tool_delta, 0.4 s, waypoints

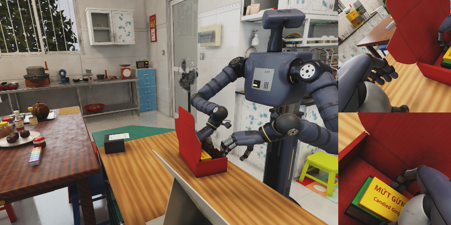R 150 506 943, 0 100 0, -96 0 -29, 64, tips 15 8 124, 23 86 125, 6 87 126, -10 40 62, -22 40 55. L 237 394 715, -27 94 20, 91 32 -26, 52, tips 15 -15 125, 21 -81 126, 4 -83 125, -12 -84 122, -27 -85 109. Base. Camera 1299, -1 29 96, 100 3 0

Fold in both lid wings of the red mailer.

R487494457500500500500t500500500i500499500m500500500r500500503l501499504 L500499500499500500506t500505500i500498500m500501500r500500500l500500500 B500500500
